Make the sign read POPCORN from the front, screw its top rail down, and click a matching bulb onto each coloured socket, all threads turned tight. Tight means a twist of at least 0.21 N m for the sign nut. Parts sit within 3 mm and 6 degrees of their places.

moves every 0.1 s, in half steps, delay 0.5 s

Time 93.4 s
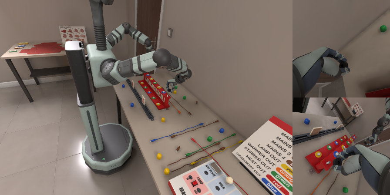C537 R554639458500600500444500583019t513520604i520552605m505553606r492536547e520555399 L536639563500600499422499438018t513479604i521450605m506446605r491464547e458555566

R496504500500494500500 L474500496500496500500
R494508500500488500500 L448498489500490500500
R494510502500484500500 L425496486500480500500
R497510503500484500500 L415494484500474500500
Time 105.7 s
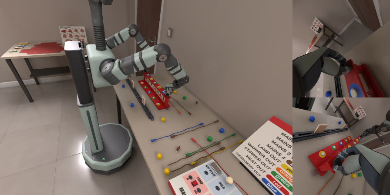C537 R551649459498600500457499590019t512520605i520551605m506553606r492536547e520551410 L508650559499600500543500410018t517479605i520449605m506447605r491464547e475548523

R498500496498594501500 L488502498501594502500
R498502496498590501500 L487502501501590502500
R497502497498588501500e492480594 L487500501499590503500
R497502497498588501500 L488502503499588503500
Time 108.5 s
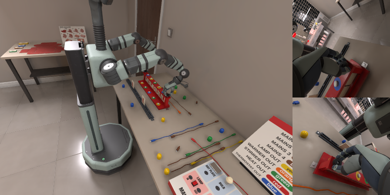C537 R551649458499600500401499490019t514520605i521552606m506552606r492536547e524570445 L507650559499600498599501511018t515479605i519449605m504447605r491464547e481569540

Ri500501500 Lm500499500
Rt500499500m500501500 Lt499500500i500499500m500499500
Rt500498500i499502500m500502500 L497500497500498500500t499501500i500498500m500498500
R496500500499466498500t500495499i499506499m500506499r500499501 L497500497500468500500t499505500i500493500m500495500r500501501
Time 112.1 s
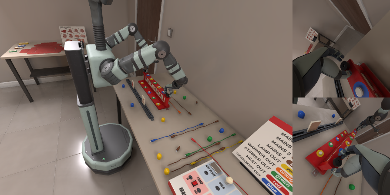C537 R552649459500600501438499578042t512512604i520567605m505567605r492534555e522554421 L507650560499600500562500422043t513488604i520433605m506434605r491467555e477554531

R493498499499394498500 L494500496497392499500e496530552
R496500500500392500500 L494500496498392501500e477518579
R496498500498412501500e465514588 L495500498498412501500
R494498500498454501500 L495498498500456500500e483508542
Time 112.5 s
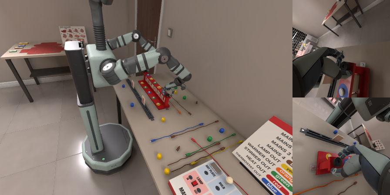C537 R552649458499600501400499509042t512512604i520567605m505567605r492534555e526564434 L506650559500600500600500491043t513488604i520433605m506434605r491467555e482565534

L497498497500488500500
hold
hold
hold
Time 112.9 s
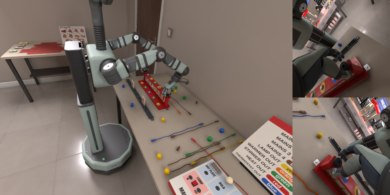C537 R552649458499600500421499438042t512512604i520567605m505567605r492534555e520568453 L506650559499600499579501562043t513488604i520433605m506434605r491467555e478569548

Rt500501500i500499500m500499500 Lt500498500i500501500m500501500
Rt500505500i500495500m500495500 Lt500495500i500505500m500504500
L495498498
Rt500505500i500495500m500495500 Lt500495500i500505500m500504500
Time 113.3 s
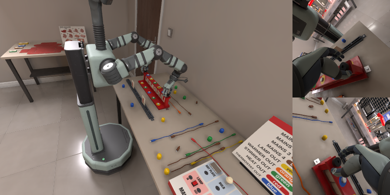C537 R552649458499600500425499434042t512512604i520567605m505567605r492534555e519568455 L506650558499600500575501566043t513488604i520433605m506434605r491467555e477569550

Rt500504500i500495500m500495500 Lt500499500i500504500m500504500
Ri500495500m500495500 Lt500501500i500504500m500504500
Rt500503500i500495500m500495500 Li500504500m500504500
Rt500503500i500495500m500495500 Li500504500m500504500
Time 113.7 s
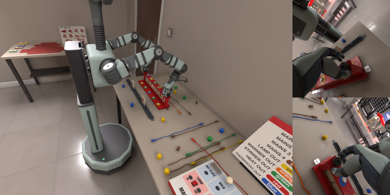C537 R551648458499600500425499434036t513515604i520563605m505563605r492534555e519567455 L506650559499600499575501566036t513485604i520436605m506436605r491467555e477569550

Rt500503500i500495500m500495500 L497500497i500504500m500504500
Rt500504500i500499500m500495500 Li500504500m500504500
Rt500500501i499499500m500499500 Li500504500m500504500
Rt501507499i499496499m500497499r500500499 Li500504500m500504500
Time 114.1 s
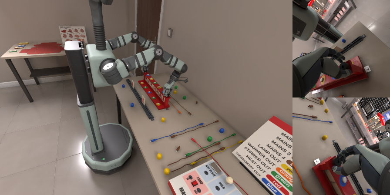C537 R552649458499600500425499434026t513519604i520558605m505558605r492534555e519567455 L506650559499600499575501566032t513486604i520441605m506441605r491467555e477569550

Rt501514496i499492498m500494497r500500497 Li500504500m500504500
Rt501515496 Li500504500m500504500
Rt501516496i499490498m500492497 Li500504500m500499500
Rt501515496i498490497r500500498 Li500504500m500499500
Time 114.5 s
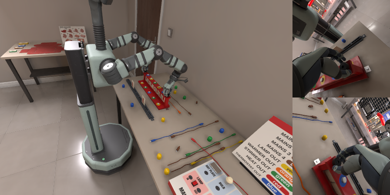C537 R551648458499600500425499434023t513520605i520556606m505554606r492534555e519567455 L506650558499600499575501566028t513486604i520446605m506446605r491467555e477569550

Rr500500498 Li500505500
Rr500500498 Li500505500
Lt500495500i499501500m500501500
Rr500500498 Lt500490499i498503499m499504499r500500499
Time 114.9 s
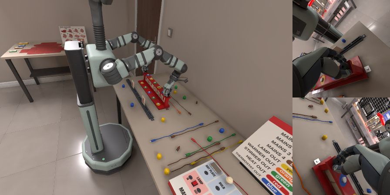C537 R551648458499600500425499434020t513522604i521555606m505554605r492534553e519567455 L506650558499600499575501566025t513486604i520451605m506448605r491467555e477569550

R497500497499504498500 L497500499500504500500t500487498i498504498m499505498r500500497
R497500499501540497500 L497500499500540500500t500489498
R499500498502584499500r500501498 L497500499502584499500t500487497i499507497m500507497
R500500496503604501500t501516495 L498498496502606499500t500486497i499507497m500508497r500500498
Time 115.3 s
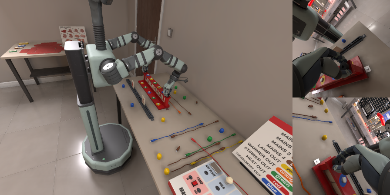C537 R551648458499600500425499434020t513521604i520555605m505553605r492534551e519567455 L506650558499600499575501566023t513486604i521454606m506447605r491467555e477569550

R498498496503608501500t502518495i499489497m499492497 L498498496500608500500t499483496i499508497m500508497r500500498
R497498499500608500500t504520494i499488497m499490496r500501499 L497498499500608500500t497481495i498508497m500508497r500500498
R498498501500610500500i498488496 L499498498500610500500t496479494i498509496m500508496r500500498
R497498499502608499500t505518494i498489496m500491496 L498498496501610502500t496478494m500509496r500499498
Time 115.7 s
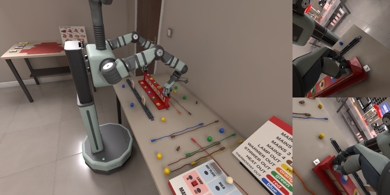C537 R551649459500600500408500460019t512522604i520555605m505553605r492534549e523566446 L506650559500600500592500540018t514482604i519455605m505449605r491467552e480567542

R499500498502608499500t505517495i497490497m500492497r499501500 L498498494501610502500t495478494r500499498e481456460
R499498498502608499500t505514496i498491497m500494497 L498498494499610503500r500499498e476456488
R498498496502608499500t504516495i498490497m500493497 L495498493499610503500e470458512
R497500497502608499500t504518494i498488496m500492496 L495498493501610502500t494479494r500499499e468458518
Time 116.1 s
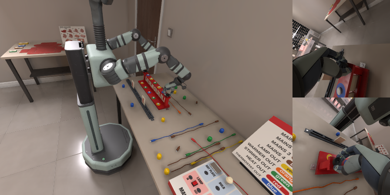C537 R552649459499600500408499539018t510522604i521554606m505553605r492535547e525561428 L507650560500600500592500461017t517482604i520455605m505450605r491466550e480558528

R497498497500608500500t504520493i498487496m500491496 L493498494501610502500
R497498497500608500500 L493498494501610502500
R497500497500606500500m500490496 L491498495501610502500t493481494m498512495r500499499
R497500497500602500500 L490500496498604501500
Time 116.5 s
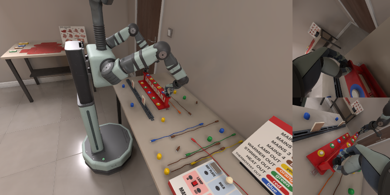C537 R552649459500600501465499594019t512522604i521555606m505553605r491536547e520550416 L508650560500600500536500407017t517481604i521455605m506449605r491465548e475548524

R495500498500596500500e482476551 L488500498498598501500
R496500500498592501500e486484556 L488500498501594502500m499514493
R496500500498590501500e492492564 L489500500501590502500
R497500497500588500500 L489500500501588502500
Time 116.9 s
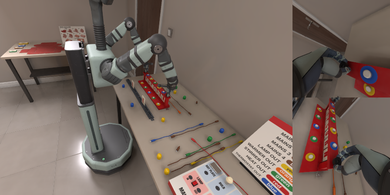C537 R552649458500600501544499590018t512523604i521555606m505553605r491536547e513542412 L509650559499600500457500410017t515480604i521454605m506447606r491464547e467540528

R496500500500588500500 L490500502500588500500
R496500500498590501500t503519494m500491496 L491500504498590501500
R496500500498598501500t503518495m500492497 L491500504498596501500
R497500499500606500500t503519494i497486495m500491496 L493500503500604500500
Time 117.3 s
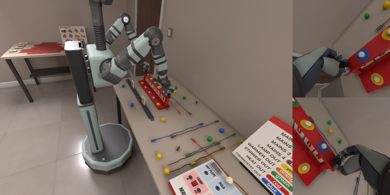C537 R552649457500600500591500541018t513523604i521555606m505553605r491536547e510537422 L509650557499600500409499459016t513479604i521455605m505446606r491464547e456537547

R497500499500610500500t503517495i497487496m499492497 L493500503500608500500t498483495i497508497m499515493
R497500499501610502500t503516495i497488496m499493497 L495498504500608500500
R497498499501610502500t503518494m499493497 L497498503500610500500
R496500500500608500500t503520494i497487496m500492497 L497500503500610500500
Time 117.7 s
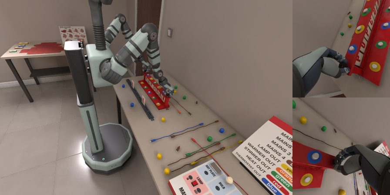C537 R552649457500600499597500475018t513523604i521555606m506552605r491536547e504539445 L508650557499600499403500526015t512479604i521456605m505446606r491464547e448542562

R496500500500608500500t503521493 L499498503500608500500
R497500499501608502500t503518494i498488496m500493497 L499498503502608499500
R497500499503608501500t503520493i498486495m500492496 L500498500501610497500
R497500499503608501500t503518495i498488496m500493497 L500498500500610500500
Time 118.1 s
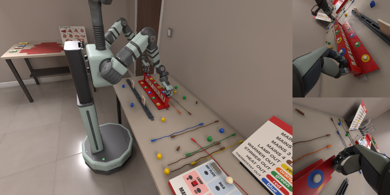C537 R552649457499600499548500412019t513522604i521555605m505552605r491536547e506547456 L506650557499600499452500588015t511479604i520456605m504447605r491464547e453550565

R497500499503608501500t503519494e529562501 L501498497500608500500t499481494i498506498
R498500501503606501500t503515496i498490497m500495498 L501500497500608500500
R497500499503606501500t503517495i498488496m500493497e537534459 L500500496500610500500
R499500498503606501500t503515496i498489497m500494498e543516428 L500500496502610499500
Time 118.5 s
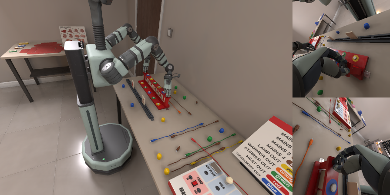C537 R551649458500600499469499405018t513522604i521555606m505552605r491536547e513560459 L505650558500600500530500595015t512480604i520457605m504448605r491464547e465559561

R498498496502576504500e533506434 L500500494500578500500
R498498494501532502500t502516495 L500498489498536501500t496479494m501511495
Rt503518494i497488496m499492496 L498500490497510499500
Rt504520494i497486496m499491496 L496500491
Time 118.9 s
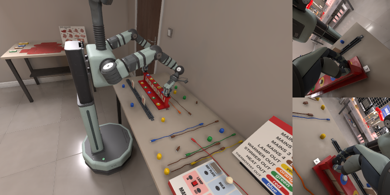C537 R552649459500600500410500457019t513522604i521555605m505552605r491536547e520570454 L505650560499600500590501544016t513481604i519457605m504449605r491464547e477565547

Rt504518495i497487496m500492497
R497498497502500499500t503519494 Lt494479493i499506497m498510495
Rt503514496i498489497m500495498
Rt502509498i499493498m500496498 Lt496486496i499504498m499507497
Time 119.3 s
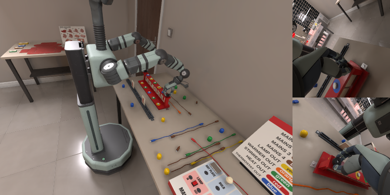C537 R552649459499600500401499490019t512522604i521555606m505552605r491536547e524570445 L506650560499600500599501511016t514481604i519456605m506450605r491464547e482567536

R496498495t500502500i500498500m500499500 L497498488t499497499i500501500m501502499
Rt499500500i499500500m500501500 Lt500501500i500499500m502500500
Rt500499500i500501500 L498498490m501499500
R497498497 Lt499500500i499499500
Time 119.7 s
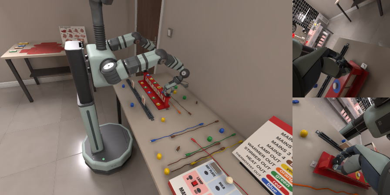C537 R552649459499600500401499490019t513522604i520555606m505552605r491536547e524570444 L506650560499600500599501511016t514481604i520456605m505450605r491464547e482567536

R497498497t500499500i500501500m500501500 Lt499500500i499499500m500499500
R497498497500486500500t500497499i500504499m500504499 L497500493499486498500t498503500i500497500m500496500
R496500495499446498500t500493499i499508499m500510499r500499503 L497500493499446498500t497505500i500489500m500492500r500501503
R494500496499410498500t500491500i499510499m500515499r500499504 L497500493498408501500t497507499i500481499m499489500r500501504
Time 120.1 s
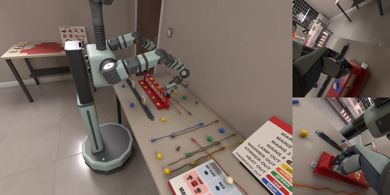C537 R552649459499600501401499490022t513520605i520556606m505554606r491536547e524570444 L506650560499600500599501510020t516484605i520454605m506448605r491464547e482567536

R494498500499394498500t500493500i499507500m500513499r500499504 L497498497498392501500t498507500i500481498m499489500r500500505
R494498500499392498500t500497500m500505500r501499504 L497498497499392498500t499503500i500488499r500501505
R496498495499392498500r501499504 L498498494499392498500t500499500i500496500r500501504
R499500492499392498500m500498501 L501498493500392500500t500497500r500501503
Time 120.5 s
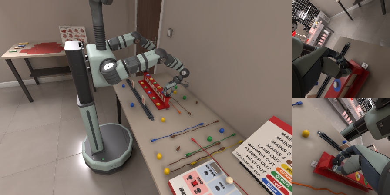C537 R552649458499600501404500472029t513518604i521560605m505558605r491536547e522568449 L506650558500600500596500527027t514487605i520450606m506445605r491464547e480566542

R500500494499394498500r500499503 L501498493500394500500t500497500i500501501r500501502
R498500496500394500500e462454503 L502498495500394500500t500497500
R501500497502394499500e481456480 L501498497500394500500t500498500
R501500497501392497500 L503498497502394499500
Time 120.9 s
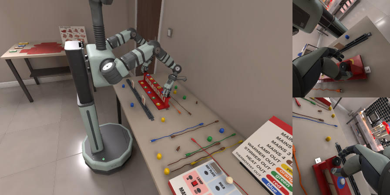C537 R551649458499600500453500412043t513512604i520567605m505568605r492535553e511559460 L506650558500600500547501588046t512492604i520432604m506434605r491465553e468561559

R503498497501392497500 L503500497502394499500
R501498497499392498500e487464469 L504498498501392497500
R501500497499394498500 L504498500501392497500
R502500499502394499500 L504498500502396499500e491470478
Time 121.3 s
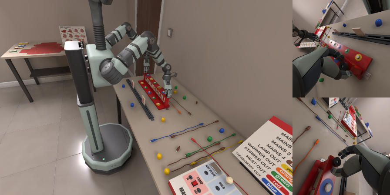C537 R551649458499600500532500405043t513511604i520567605m505567605r492534556e503548460 L506650557499600499468501595043t513488604i520433605m505434605r492466555e457552564

R504500498502400499500 L503498501502402499500
R504500498501408497500 L503498501502408499500e525478455
R501500497499412498500 L503498501501412497500e529488460
R499498498499412498500 L503496501501412497500e542492445
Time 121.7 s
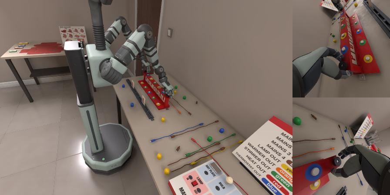C537 R551649457499600499590500457043t513511604i520567605m505567605r492534556e500540453 L507650557499600499409500542042t513488604i520433605m505434605r492466555e448543563

R500498500499412498500 L499498503502412499500
R500498500500410500500 L499498503500410500500
R498500501500406500500 L499498503499408498500
R497498503499400498500 L498498505501402497500
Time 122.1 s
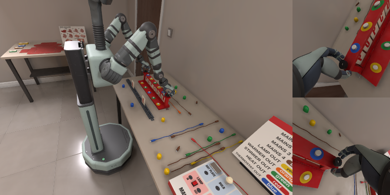C537 R552649458499600500597501526043t513511604i520567605m505567605r492534556e506536434 L508650558499600499404499474042t513488604i520433605m505434605r492466555e451539555

R497498503499394498500 L496500506501394497500
R497498503499392498500 L494500507499390498500
R496498502500392500500 L493500505499390498500
R494498502498392501500 L493500503500392500500
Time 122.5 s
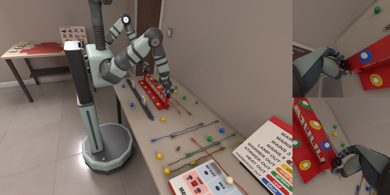C537 R552649458499600500560501580043t513511604i520567605m505567605r492534556e512540415 L508650558499600499440499420042t513488604i520433605m505434605r492466555e464539538

R494498500498390501500 L492500501500392500500
R494498500500390500500 L492500501500392500500
R494500500500392500500 L491500499499392498500
R494498500497392499500 L490500498497390499500
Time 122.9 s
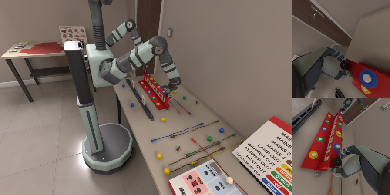C537 R552649458500600500485500599043t513511604i520567605m505567605r492534556e518548414 L508650559500600500515500401042t513488604i520433605m505434605r492466555e473546529

R495498498497394499500 L491500499497392499500e522562517
R496498500499394498500 L493500499499394498500e516552522
R495498498500392500500 L494500496500392500500e502538540
R495498498498392501500 L493500494497392499500e487524566
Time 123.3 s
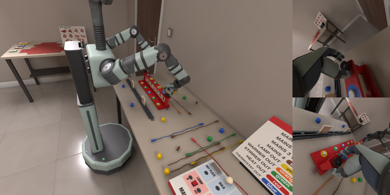C537 R552649458500600501417499556043t513511604i520567605m505567605r492534556e525559425 L507650559500600500582500443042t513488604i520433605m505434605r492466555e480558531

R496500500497398499500 L492500497497398499500e471516586
R494498502499434498500 L495498498498434501500
R494498500500476500500 L495498498500476500500
R497500493500496500500
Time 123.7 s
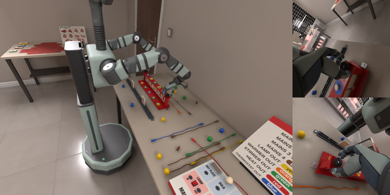C537 R552649458500600501402500479043t513511604i520567605m505567605r492534556e524566440 L506650559500600500598500521042t513488604i520433605m505434605r492466555e482568538

hold
L497498497500500500500
hold
hold
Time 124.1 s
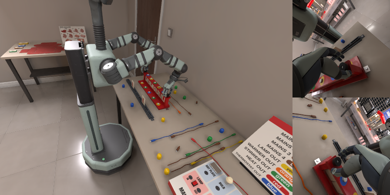C537 R551649459500600500425500434043t513511604i520567605m505567605r492534556e519568455 L506650559500600499576501565042t513488604i520433605m505434605r492466555e477570550

L496500500
R495498498
hold
hold
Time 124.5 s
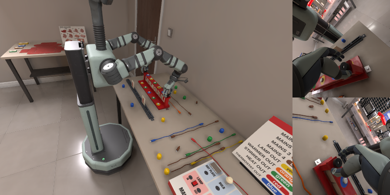C537 R552649458500600500425500434043t513511604i520567605m505567605r492534556e519568455 L506650558500600499576501566042t513488604i520433605m505434605r492466555e477570551

Rt500501501i500499500m500498500 Lt500499500i500502500m500501500
Rt500505501i500495500m500495500 Lt500495500i500505500m500505500
Li500505500
Rt500505500i500495500m500495500 Lt500495500i500505500m500505500
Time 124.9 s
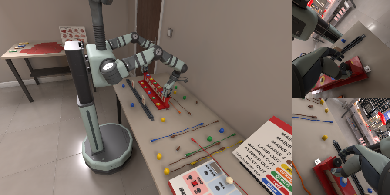C537 R551649458500600500424500435043t513511604i520567605m505567605r492534556e518568456 L506650559500600499576501565042t513488604i520433605m505434605r492466555e477570551

Rt500505500i500495500m500495500 Lt500496500i500505500m500505500
Rt500505500i500495500m500495500 Lt500501500i500505500m500505500
Rt500505500i500495500m500495500 Li500505500m500505500
Rt500505500i500495500m500495500 Li500506500m500505500
Rt500500499i500494500m500495500 Li500506500m500505500
Ri500494500m500495500 Li500506500m500505500
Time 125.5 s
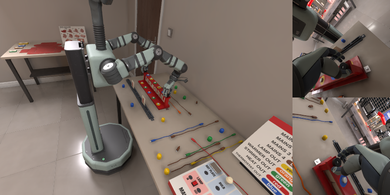C537 R551649458500600500424500435033t513516605i520562605m505562605r492534556e518568456 L506650559500600499576501565033t513484604i520439605m505439605r492466555e477570551

Ri500499500m500495500 Li500506500m500505500
Rt500502500i500498500m500499500 Li500506500m500505500
Rt501510498i499495498m500497498r500500499 Li500506500m500506500
Rt501517496i499491497m500495497r500500497 Li500506500m500500499
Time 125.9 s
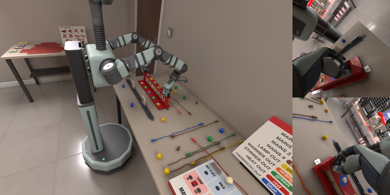C537 R551649458500600500424500435023t513520605i520556606m505556605r492534556e518568456 L506650559500600499576501565028t513485604i520445606m505445605r492466555e477570551

Rt501517496m500494497 Lt500494499i499502499m500503498
Rm500494497 Lt501486498i498505498m499506497r500500499
Rr500500498 Lt501482496i498506496m499509496r500500497
Rt502515496i499491497r500500498 Lt501484497
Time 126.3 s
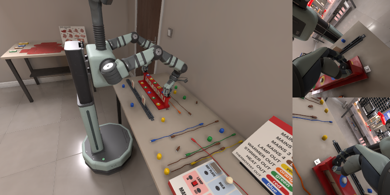C537 R551649458500600500424500435023t513518604i520554606m505553606r492534556e518568456 L506650559500600499576501565022t513486604i520452606m506449606r492466555e477570551

R497500497500504500500r500500498 L496498500500506500500t501484497i499508497m500510496
R497500497500540500500 L496500500500540500500r500500498
R497500499500584500500m500494498r500500498 L498500501502582499500t500485497r500500498
R498498496503604501500 L500498500502604499500t501482496m499511495r500500498
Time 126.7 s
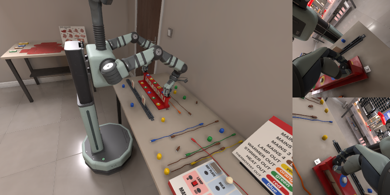C537 R551649458500600500424500435019t512521604i520553606m505552605r492534553e518568456 L506650559500600499576501565019t513483604i520454606m505450605r492466555e477570551

R498498496500608500500t503516496i498491497r500500498 L500498500501610502500t501479495i497508497m499512495r500500498
R497498499500608500500t505518495i498490497m500492497r500501498 L498498501501610502500t500477494i497510496r500499498
R497498499500608500500t506520494i497489496m499490496 L500498500500610500500r500499498
R497500499500610500500t505521493i497488496 L499500498498610501500t498477493e486452441
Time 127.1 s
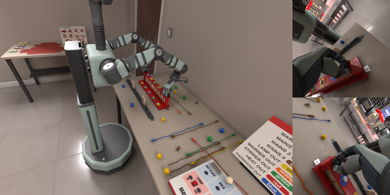C537 R551649458500600500412500452019t512521604i521553605m505552605r492534551e523567446 L506650559500600499587501549017t513483604i520456605m506450605r492466552e480567543

R499500498500608500500r500501499 L499500498499610503500m498512494r500499498e480454458
R498498496500608500500e477456440 L498500496501610502500e476458488
R497498497500608500500 L498500494501610502500e471460514
R497500497499608498500 L496498495499610503500t496479494r500499500
